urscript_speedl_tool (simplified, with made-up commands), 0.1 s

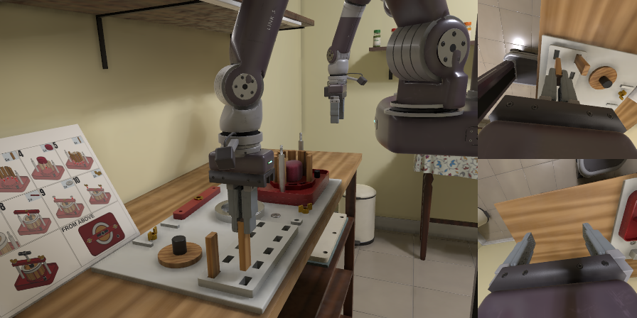R 352 193 1344, 0 100 0, -42 0 -91, 94. L -4 248 564, -1 100 -1, -91 0 42, 11. Base. Camera 1222, -1 24 97, 100 5 0

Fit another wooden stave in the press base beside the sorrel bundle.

right: speedl(in_tool([-0.003, 0.001, 0.001, 0.00, 0.00, 0.00]), a=5)
right: rq_move(0)
left: speedl(in_tool([-0.182, 0.080, -0.054, -0.07, -0.02, 0.27]), a=5)
left: rq_move(255)
set_base([0.000, 0.000, 0.00])
